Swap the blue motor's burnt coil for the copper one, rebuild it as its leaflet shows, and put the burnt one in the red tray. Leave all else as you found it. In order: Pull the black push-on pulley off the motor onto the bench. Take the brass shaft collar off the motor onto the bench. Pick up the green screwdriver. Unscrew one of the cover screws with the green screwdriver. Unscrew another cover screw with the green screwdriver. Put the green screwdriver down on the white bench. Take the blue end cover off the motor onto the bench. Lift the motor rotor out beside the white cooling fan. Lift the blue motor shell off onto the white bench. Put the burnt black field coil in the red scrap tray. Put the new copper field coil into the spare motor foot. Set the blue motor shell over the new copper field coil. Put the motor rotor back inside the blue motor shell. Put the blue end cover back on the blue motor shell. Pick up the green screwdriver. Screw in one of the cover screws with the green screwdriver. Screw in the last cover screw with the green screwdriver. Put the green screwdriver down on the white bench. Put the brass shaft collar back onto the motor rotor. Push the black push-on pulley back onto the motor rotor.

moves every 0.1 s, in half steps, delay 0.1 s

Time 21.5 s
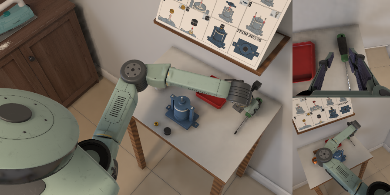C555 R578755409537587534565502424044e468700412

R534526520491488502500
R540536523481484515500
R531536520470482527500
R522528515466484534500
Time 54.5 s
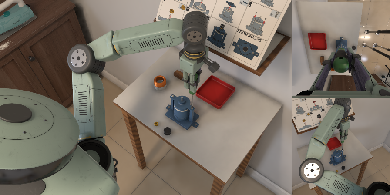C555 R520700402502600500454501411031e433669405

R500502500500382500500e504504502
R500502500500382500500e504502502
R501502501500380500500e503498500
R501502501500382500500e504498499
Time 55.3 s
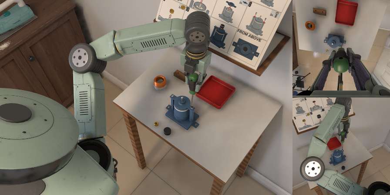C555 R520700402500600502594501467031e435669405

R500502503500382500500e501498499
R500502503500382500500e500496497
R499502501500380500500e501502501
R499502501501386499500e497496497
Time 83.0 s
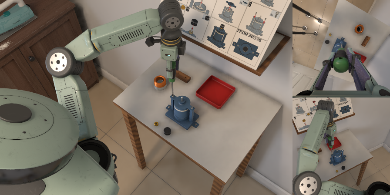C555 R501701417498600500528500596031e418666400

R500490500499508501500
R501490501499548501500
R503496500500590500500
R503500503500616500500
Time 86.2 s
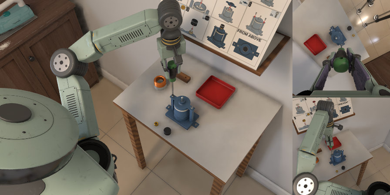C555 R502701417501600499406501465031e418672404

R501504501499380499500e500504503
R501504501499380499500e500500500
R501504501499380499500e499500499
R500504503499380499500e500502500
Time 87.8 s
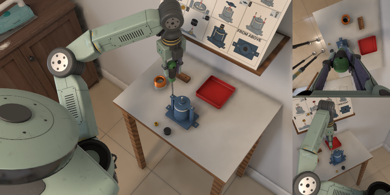C555 R501700418498600502580500560031e418668402

R499504499499388499500e499494496
R501504499500428500500
R501504499500470500500
hold
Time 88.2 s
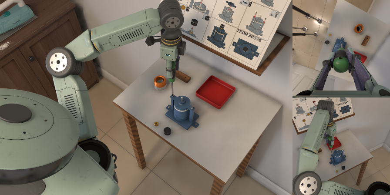C555 R501700417498600501529500596031e418666400

hold
R500496500
R500490500497508500500
R501490501499548501500
R501496501500592500500e511540530
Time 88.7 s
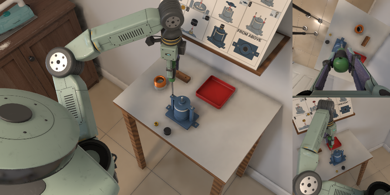C555 R501699417498600500533501594031e418666401

R503500503500614500500
R501500504500618500500
R501500501501620501500e512532519
R503500500501618501500e507518510
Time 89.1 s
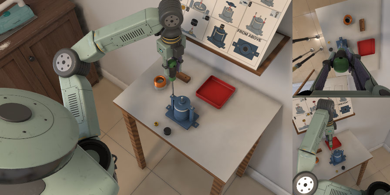C555 R502699418499600501591500541031e421676407

R503500500500618503500e501504501
R503500500499618501500e500500500
R501498499500618500500e496498498
R501498499500620500500e496498498
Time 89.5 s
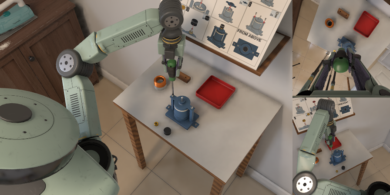C555 R502699418500600502591501458031e421676407

R501500499500618500500e500506503
R501500499499618501500e500502500
R501500499499618501500e503506503
R501500499500620500500e500500500
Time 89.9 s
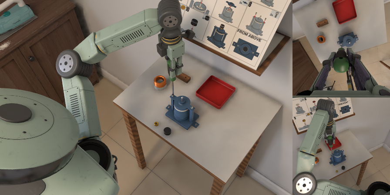C555 R503699418501600501539500408031e421677408

R501500499500620500500e499496499
R499500499500620500500e500500500
R499498496500618500500e500500500
R500500497500620500500e503504503
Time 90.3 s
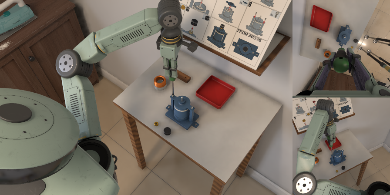C555 R503699417502600500456500410031e421677408

R499500499501620501500e504500502
R499500499500618503500e500494497
R496500498500620503500e503498500
R497500500499612501500e500496497
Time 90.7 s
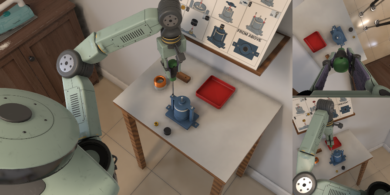C555 R502699417500600499401500485031e421677408

R499504501500574500500
R500506500500528500500
R499506499
R500506500500492500500
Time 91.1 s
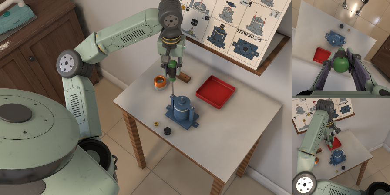C555 R502700417500600498404500528031e421677408

R500506500499452499500
R503504500499410499500
R503504500500384500500
R503504500500382500500
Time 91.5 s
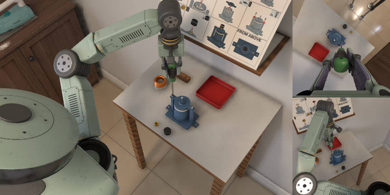C555 R502700417501600499401501485031e419672404

R503504500499382499500e492478485
R501504501499380499500e496494496
R501504501499378499500e499502501
R500504503499378499500e498506504
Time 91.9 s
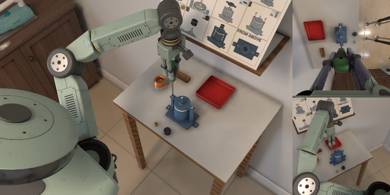C555 R502700417502600500437501423031e418669402

R500504503499378499500e501506504
R500504503499380499500e500502500
R499504501499382499500e501504501
R499504501499382499500e501506504
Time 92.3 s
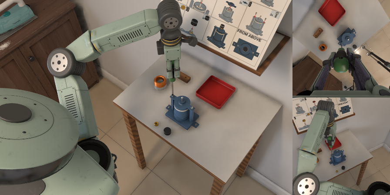C555 R502700418501600502528501404031e417669402

R499504501499378499500e500498500
R499504501499380499500e501500501
R497504500499378499500e501502501
R497504500499380499500e500500500
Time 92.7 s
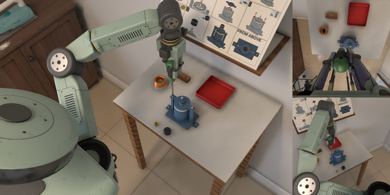C555 R502700418500600502591501458031e418669402

R499504499499378499500e503502503
R499504499499378499500e503498500
R500504497499382499500e501498499
R499504499499380499500e500494494
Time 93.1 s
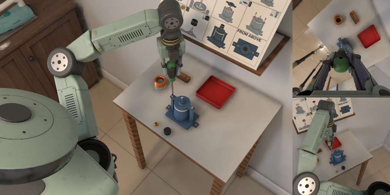C555 R501700418499600502595500532031e418668402

R500504497499380499500e501498499
R500504497499386499500e500494497
R501504499500430500500
R500504500497470500500
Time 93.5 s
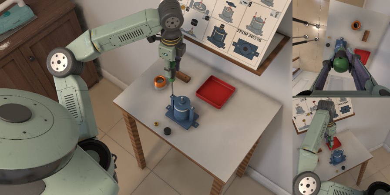C555 R501700417498600501540500592031e418667401

hold
hold
R501496499500500500500
R501490499500508500500
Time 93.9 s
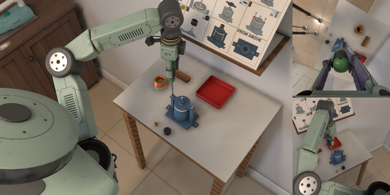C555 R501700417498600500528500596031e418666401

R500490500499544501500
R501496501499584501500
R503500503500604500500e512546532
R503500503500606500500
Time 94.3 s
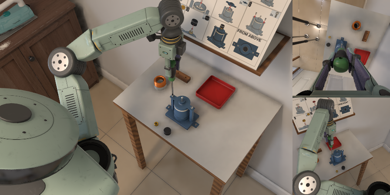C555 R501699417498600500556501583031e419669403

R501500501500606500500
R501500501500610500500e505516509
R503500500501610501500e503506503
R503498500501608501500e500500500
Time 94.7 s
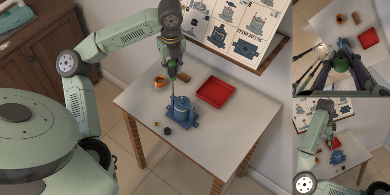C555 R502699418500600501599500511031e421676407

R503500500500610500500e499498499
R501500501499606501500e497502500
R501500499500610500500e500502500
R503498497500610500500e503506503
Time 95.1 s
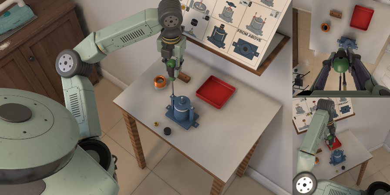C555 R502699418500600502584500446031e421676407

R501500499500610500500e499496499
R501500499500608500500
R500500497500608500500e500500500
R500500497500604500500
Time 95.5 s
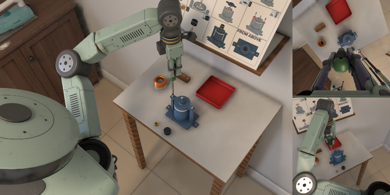C555 R503699418502600501521500402031e421677408

R499502499501566501500e503506503
R501506499500526500500
R500508500
R500508500500492500500
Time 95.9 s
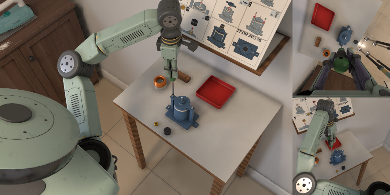C555 R503700417502600500472501404031e421679409

R500508500499456501500
R501504501499416499500
R500504503499392499500
R500504503499388499500e488470481
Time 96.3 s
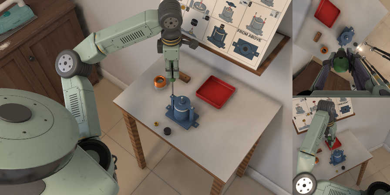C555 R503700418501600501501501400031e420675407

R499504501499388499500
R499504501499388499500e494478487
R497504500499388499500e495486491
R499504501499390499500e500500500
